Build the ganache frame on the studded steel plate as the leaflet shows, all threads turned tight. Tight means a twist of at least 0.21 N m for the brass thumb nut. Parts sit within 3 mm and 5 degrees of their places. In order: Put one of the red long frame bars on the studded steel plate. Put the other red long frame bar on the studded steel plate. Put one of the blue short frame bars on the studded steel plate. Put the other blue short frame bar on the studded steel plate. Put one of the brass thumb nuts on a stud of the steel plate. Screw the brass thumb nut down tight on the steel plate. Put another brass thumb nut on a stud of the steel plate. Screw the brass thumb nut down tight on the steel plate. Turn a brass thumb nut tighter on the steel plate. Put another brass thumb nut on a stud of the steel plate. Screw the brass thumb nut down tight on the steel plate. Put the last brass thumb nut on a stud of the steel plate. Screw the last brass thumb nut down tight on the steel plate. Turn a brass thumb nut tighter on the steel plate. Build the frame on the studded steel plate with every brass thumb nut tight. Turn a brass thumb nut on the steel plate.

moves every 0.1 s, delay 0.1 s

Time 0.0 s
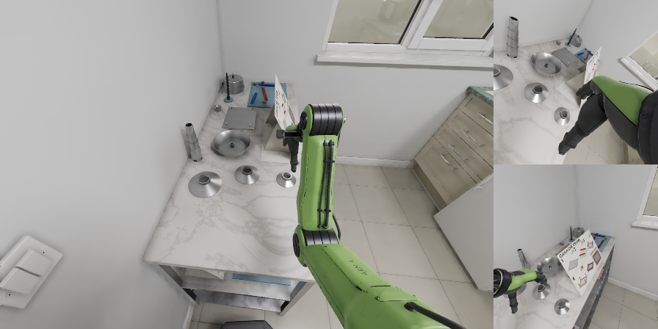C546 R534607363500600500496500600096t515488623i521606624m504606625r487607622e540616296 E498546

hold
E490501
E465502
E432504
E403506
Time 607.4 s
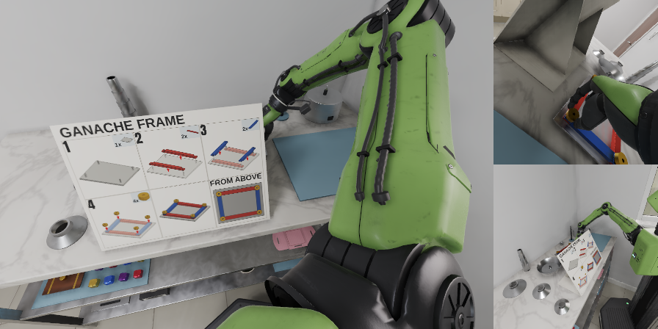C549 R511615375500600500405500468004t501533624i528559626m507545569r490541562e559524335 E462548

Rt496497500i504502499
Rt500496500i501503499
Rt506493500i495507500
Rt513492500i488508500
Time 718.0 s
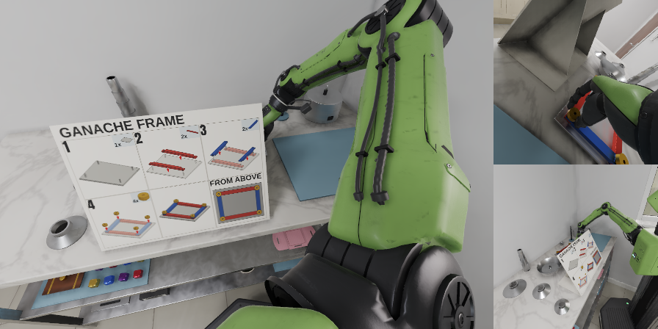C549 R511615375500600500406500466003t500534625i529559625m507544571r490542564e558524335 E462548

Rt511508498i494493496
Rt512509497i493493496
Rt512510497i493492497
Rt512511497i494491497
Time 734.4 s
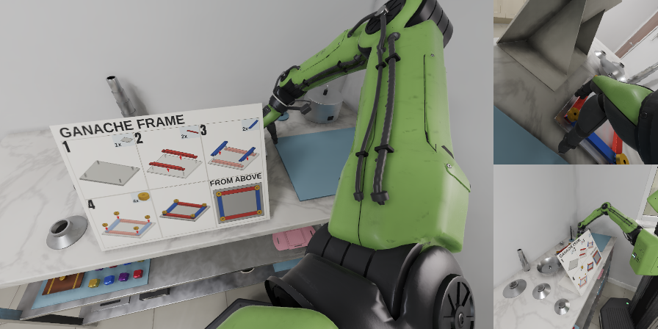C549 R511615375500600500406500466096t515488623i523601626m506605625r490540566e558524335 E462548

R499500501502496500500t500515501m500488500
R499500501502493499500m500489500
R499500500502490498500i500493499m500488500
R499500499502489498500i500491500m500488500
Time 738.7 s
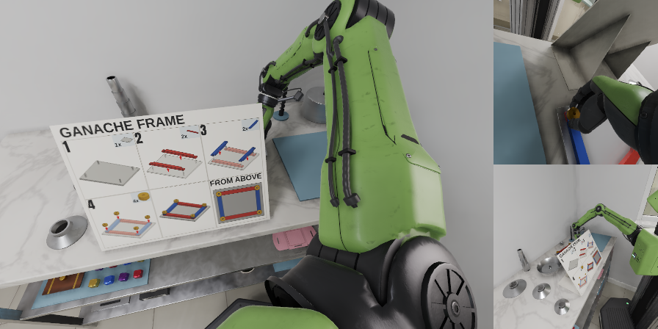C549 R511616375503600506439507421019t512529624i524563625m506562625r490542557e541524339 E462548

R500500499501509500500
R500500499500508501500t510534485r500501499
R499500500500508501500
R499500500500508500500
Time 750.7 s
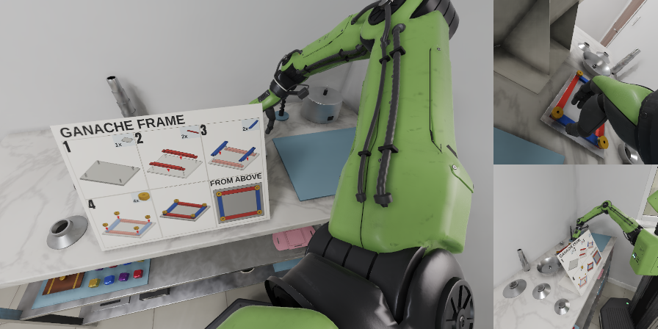C549 R511607383503600498401503488041t515519624i524575626m506575626r490540566e557521334 E462548

R496495532507515495500
R495488536507515494500
R494487536507515495500
R494489534506515495500
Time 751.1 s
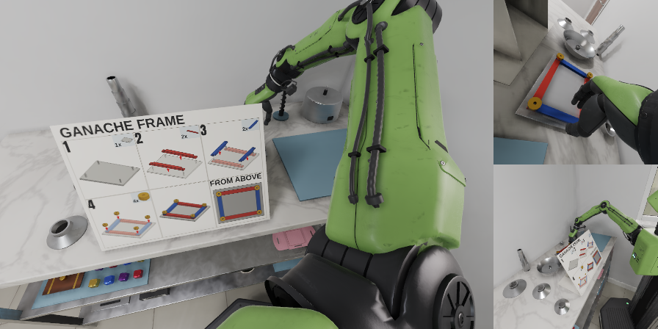C549 R509605397511599505401511511041t515519624i524575626m506575626r490540566e550520336 E462548

R495496527505513496500
R495504519505510498500
R497510510504507499500
R499512503502504499500
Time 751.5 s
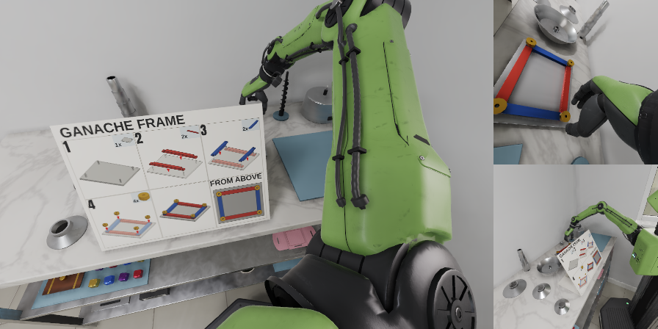C549 R508604409518598510406514531041t515519624i524575626m506575626r490540566e542521338 E462548

R500509500501502499500
hold
hold
hold
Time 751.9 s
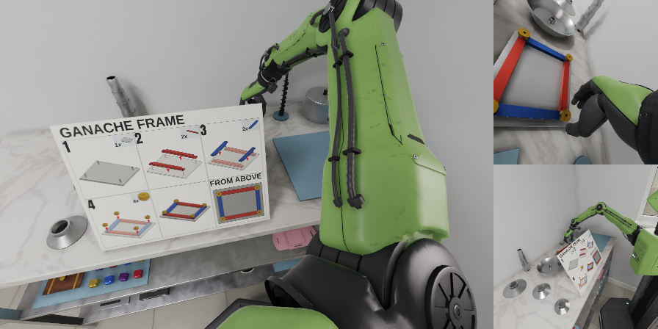C549 R507607410520597511407515535041t515519624i524575626m506575626r490540566e541522338 E462548

R499506500500500499500t500503500i500498500m500498500
R499512500500500498500t501508499i500496499m500496499r500500498
R499513500500500498500t500503500i500498500m500498500r501500500
R500511499500500498500t500499500r500500501
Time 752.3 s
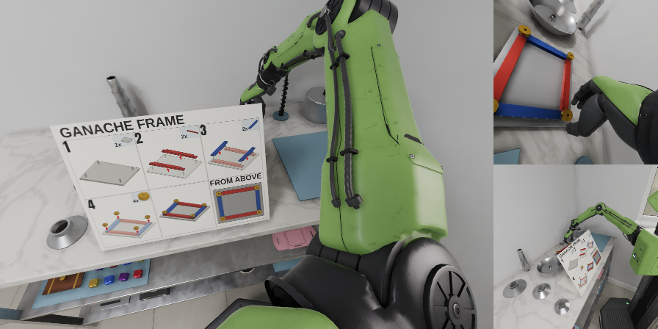C549 R507610410521597511408516535037t515521624i524573625m506573625r490540566e540523339 E462548

R500509499501500498500m500501500r500500501
R499508500i500501500
R499507500500500498500
R499506500
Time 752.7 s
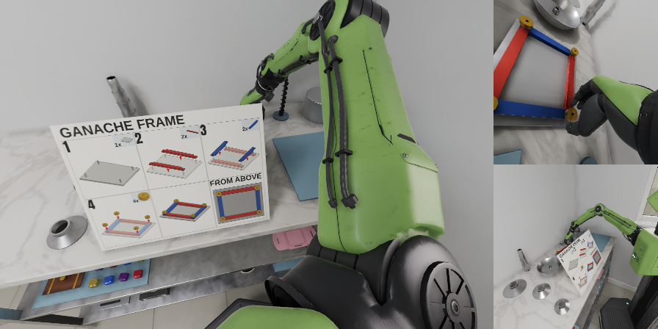C549 R507614409524596512408518535037t515521624i524573625m506573625r490540566e538524340 E462548

hold
hold
hold
R502505500
R502507500500500499500i501503501
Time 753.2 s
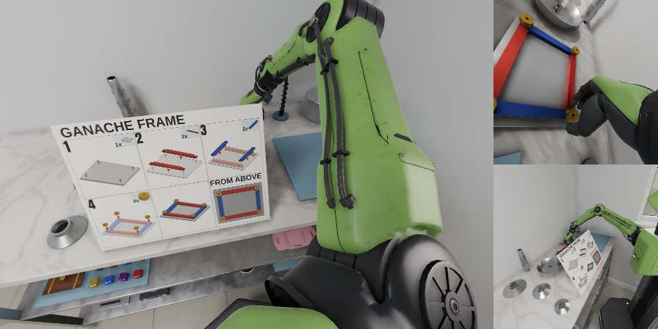C549 R507615410525596512408519535037t515521624i523572625m506573625r490540566e537525340 E462548

R502507500
hold
hold
R502509500i500503501
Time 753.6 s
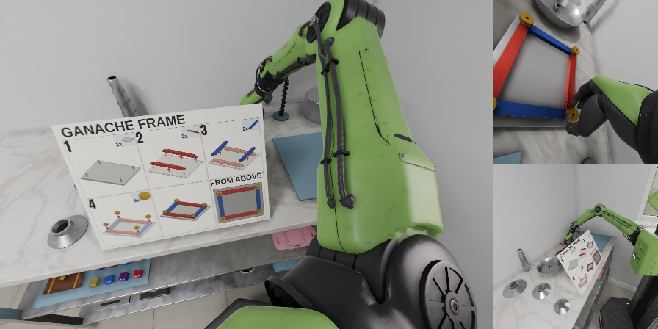C549 R507615410525596513408519536037t515521624i524572625m506573625r490540566e538525340 E462548

R503510500
Ri500504501
R503510501i501504501
hold
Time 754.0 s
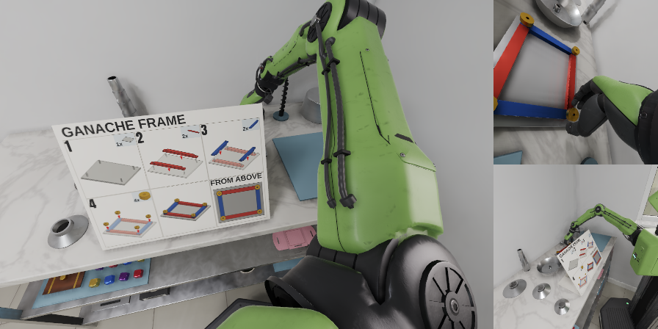C549 R507615410524596513408518536037t515521624i523573625m506573625r490540566e538525341 E462548

hold
R501504502499500499500t500502500i501500500m500499500
R500499502499501500500t501507499i500497500m500497499r500500499
R500498503499505503500t501512498i500494499m500494499r500500497
R500498502499511505500t501512498i499493499m500494499
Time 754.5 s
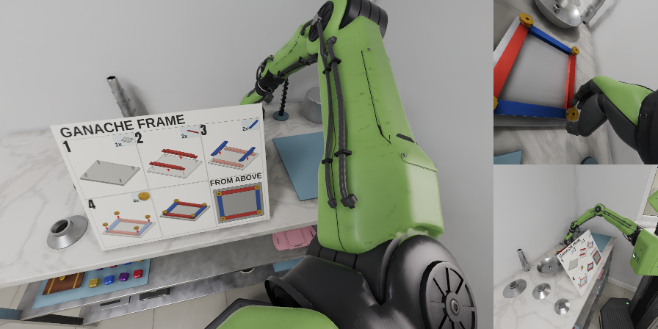C549 R507614410524596512408518536035t515523624i524573625m506572625r490540566e538525340 E462548

R500500501499513506500t499495501i500501500m500502501r500500501
R501502501499514506500m500504501
R501503501499514507500t499488502
R501503501500513506500t500495501
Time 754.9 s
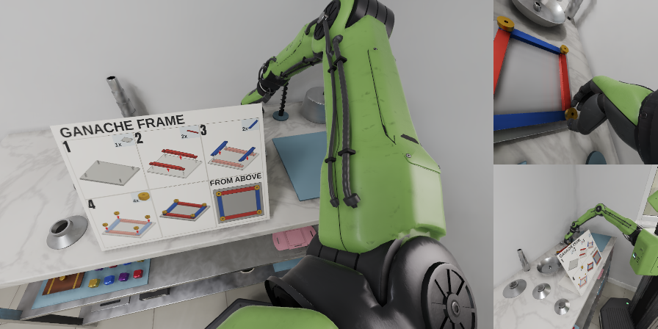C549 R507614410518598507415512552030t515525624i524570625m506570625r490540565e541524340 E462548

R500501500500507504500t500499500
hold
hold
R500501500500500500500
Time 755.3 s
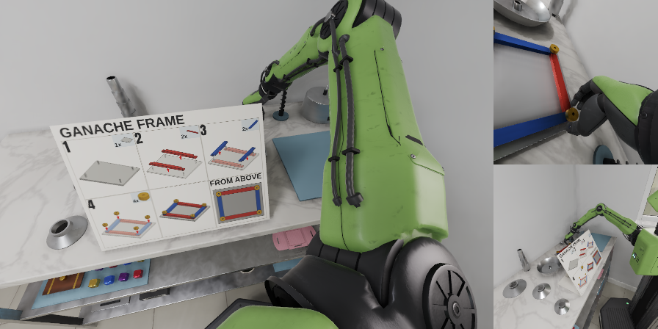C549 R507615410512599505422507562035t515521624i524571625m506572625r490540566e543524339 E462548

hold
R500500499
hold
R500500499
R501501498499500500500
hold
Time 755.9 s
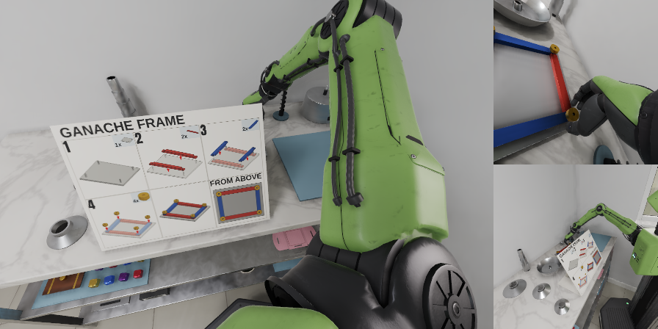C549 R507615410512599505422507562035t515521624i524571625m506572625r490540566e543524339 E462548

R500500500
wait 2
Rt500504500i500497500m500496500
Rt500505500i500496500m500495500
hold
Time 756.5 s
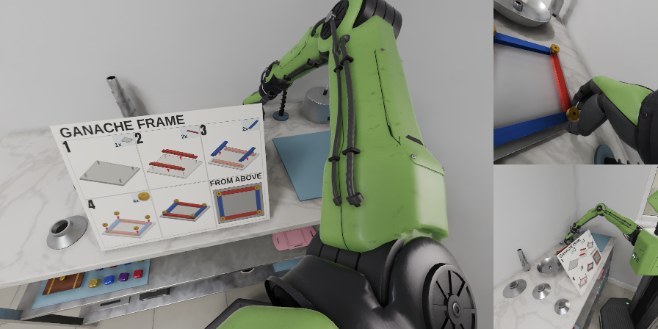C549 R507615410512599504422507562032t515523624i524570625m506570625r490540566e543524339 E462548

Rt500504500i500496500m500495500
Rt500504500i500496500m500495500
Rt500504500m500495500
Rt500501500i500501500m500499500
Rt501513496i499495498m500494497r500500499
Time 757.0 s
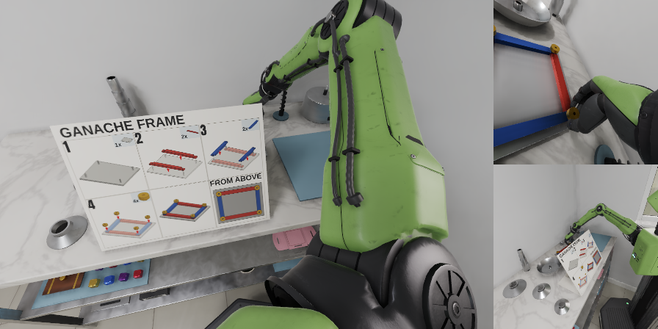C549 R507615410512599504422507562023t515527625i524566625m506564626r490540566e543524339 E462548

Rt503526490i498488496m499489494r500500497
Rt504534485i498484494m499484492
Rt504532486i498485495r500500497
Rt504532487i498484495m500484493r500500497
hold
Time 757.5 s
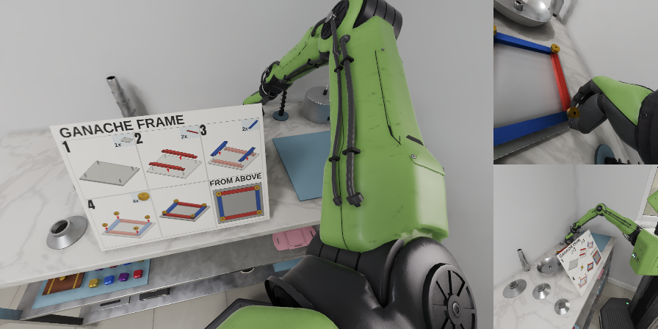C549 R507616410512599504421507561019t514530624i524565624m505563624r490540562e543524339 E462548

Rr500500497
Rr500501497
R499500500500501501500
R500500500500504502500
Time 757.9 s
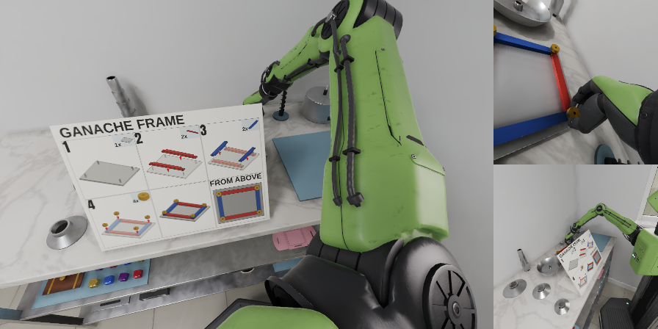C549 R507615410512599504422507562019t514530624i524564625m506563625r490541559e543524339 E462548

R500500500499507504500t505532486r500501498
R500500500499508504500
R500500500499507504500
R500500500500507504500
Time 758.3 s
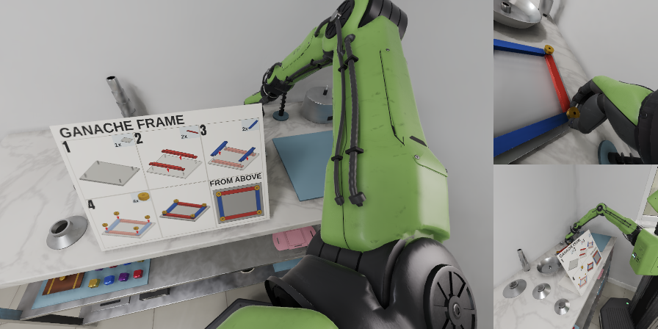C549 R507616410507600502428504569019t513530624i524564625m506564625r490542556e544524339 E462548

R500500500500507504500
R500500500499507504500
R499500500499507504500
R499500500499506504500t509531487r500501499
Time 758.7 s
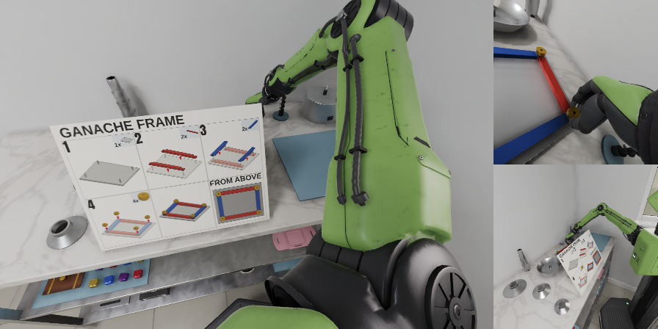C549 R508616410501600501435500576018t512531623i525564625m506563625r490542556e546524338 E462548

R500500500499506504500
R500500500500507504500
R500500500500508505500
R500500500499507505500
